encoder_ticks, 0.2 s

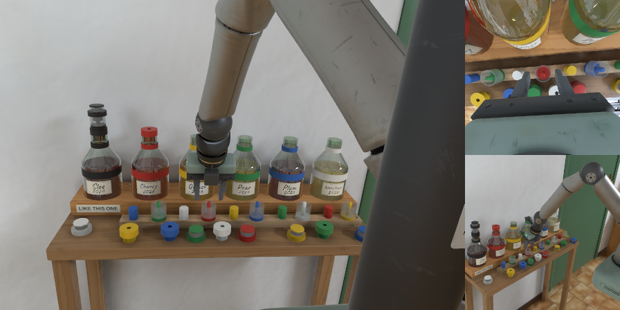R joints -39 39 -17 109 4 15 25, 559 209 830, 34 -1 -94, -3 -100 0, 49. Torso joints 497. Base. Camera -205 273 1228, 92 -14 -35, -13 -99 6
1609,2497,1859,3290,2092,2218,2334,49,497,0,0,2048

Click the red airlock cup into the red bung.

1615,2516,1866,3287,2095,2201,2334,49,497,0,0,2048
